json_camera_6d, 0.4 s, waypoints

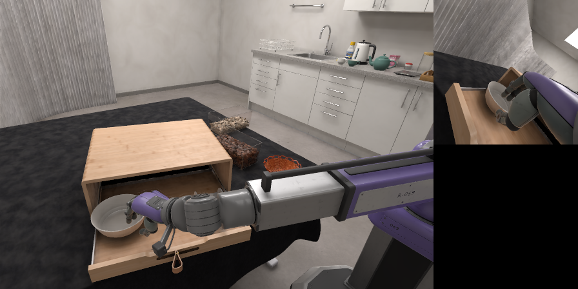R -201 203 621, -42 66 63, -74 -65 19, 29, tips 16 26 121, 21 70 123, 4 70 123, -12 72 120, -27 73 108. Camera 594, 4 -88 -47
{"arm": {"position": [-0.201, 0.203, 0.621], "rotation": [-0.533, 0.382, -0.755, -0.735, -0.651, 0.190], "gripper": 0.029, "thumb": [0.016, 0.026, 0.121], "index": [0.021, 0.070, 0.123], "middle": [0.004, 0.070, 0.123], "ring": [-0.012, 0.072, 0.120], "little": [-0.027, 0.073, 0.108]}}

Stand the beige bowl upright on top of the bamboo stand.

{"arm": {"position": [-0.226, 0.203, 0.638], "rotation": [-0.619, 0.351, -0.703, -0.663, -0.713, 0.228], "gripper": 0.032, "thumb": [0.015, 0.024, 0.122], "index": [0.021, 0.071, 0.123], "middle": [0.004, 0.071, 0.123], "ring": [-0.012, 0.072, 0.120], "little": [-0.027, 0.073, 0.108]}}
